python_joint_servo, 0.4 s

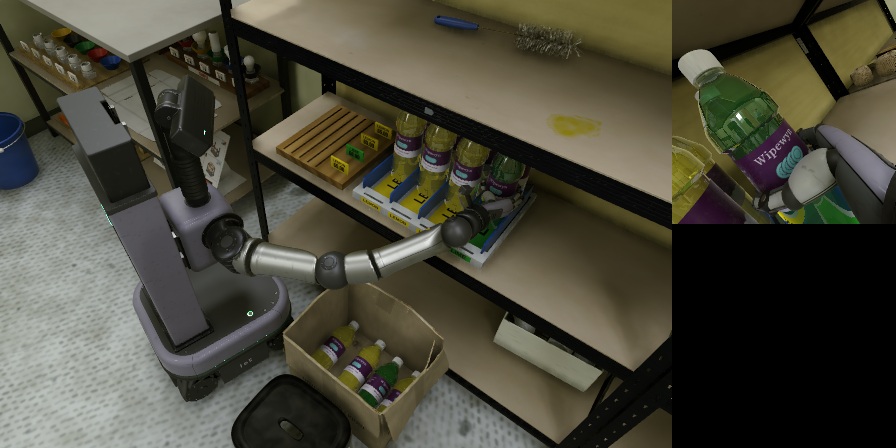R joints 112 62 86 43 139 32 -141, 662 -476 717, 75 66 -3, 66 -75 -1, 64, tips 11 1 104, 16 77 105, 3 78 105, -11 78 102. Torso joints 196. Base. Camera -167 -947 1521, 39 55 -74, 82 -58 0
arm.servo_j([1.951, 1.087, 1.506, 0.746, 2.429, 0.550, -2.468])
arm.gripper.move(0.064)
arm.move_thumb(0.011, 0.001, 0.104)
arm.move_index(0.016, 0.077, 0.105)
arm.move_middle(0.003, 0.078, 0.105)
arm.move_ring(-0.011, 0.078, 0.102)
torso.move(0.196)
base.move(0.000, 0.000, 0.000)

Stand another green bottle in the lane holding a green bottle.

arm.servo_j([1.953, 1.084, 1.504, 0.739, 2.426, 0.556, -2.467])
arm.gripper.move(0.081)
arm.move_thumb(0.013, -0.008, 0.104)
arm.move_index(0.017, 0.085, 0.105)
arm.move_middle(0.004, 0.087, 0.105)
arm.move_ring(-0.010, 0.087, 0.102)
